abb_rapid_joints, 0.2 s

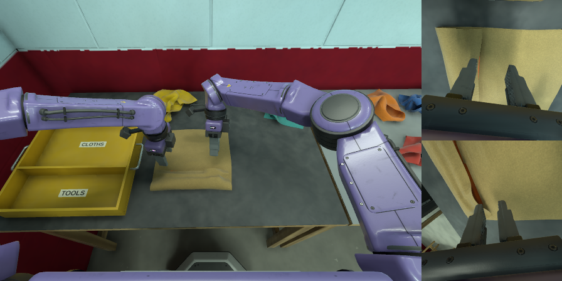R joints 97 3 59 60 101 103 -68, 492 -13 63, -44 1 -90, 88 -16 -44, 22. L joints 112 39 53 109 -58 -75 -15, 464 154 71, 0 -1 -100, 99 -14 0, 45. Torso joints 732. Base. Head 0 54. Camera 123 0 637, 58 0 -81, 0 -100 0
T_ROB_R: MoveAbsJ [96.7,3.5,59.0,59.7,100.7,102.8,-67.6], vmax, fine, tool0;
T_ROB_R: g_MoveTo 21.8;
T_ROB_L: MoveAbsJ [112.5,38.9,53.2,109.4,-58.3,-75.1,-14.7], vmax, fine, tool0;
T_ROB_L: g_MoveTo 45.1;
Set_torso [731.7];
Set_base [0.0,0.0,0.0];
Set_head [0.0,54.5];

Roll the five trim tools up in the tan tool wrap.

T_ROB_R: MoveAbsJ [98.8,5.0,59.2,62.8,99.3,97.3,-52.2], vmax, fine, tool0;
T_ROB_R: g_MoveTo 26.9;
T_ROB_L: MoveAbsJ [110.0,38.6,55.7,104.8,-57.0,-77.7,-28.1], vmax, fine, tool0;
Set_head [-0.2,54.4];
